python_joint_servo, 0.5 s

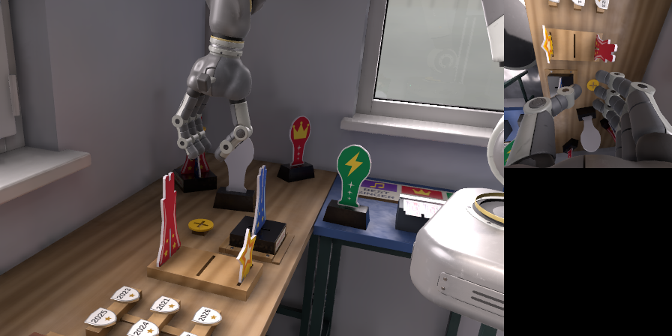R joints -4 15 5 109 -15 57 -25, 575 89 239, 13 4 -99, 93 33 13, 22, tips 0 -24 175, 30 21 178, 0 22 178, -30 21 178. Torso joints 688. Camera 33 693 473, 56 -77 -32, -80 -60 5
arm.servo_j([-0.076, 0.259, 0.095, 1.899, -0.267, 0.995, -0.440])
arm.gripper.move(0.022)
arm.move_thumb(0.000, -0.024, 0.175)
arm.move_index(0.030, 0.021, 0.178)
arm.move_middle(0.000, 0.022, 0.178)
arm.move_ring(-0.030, 0.021, 0.178)
torso.move(0.688)

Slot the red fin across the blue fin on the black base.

arm.servo_j([-0.188, 0.343, 0.118, 1.779, -0.310, 1.000, -0.272])
arm.move_index(0.030, 0.022, 0.178)
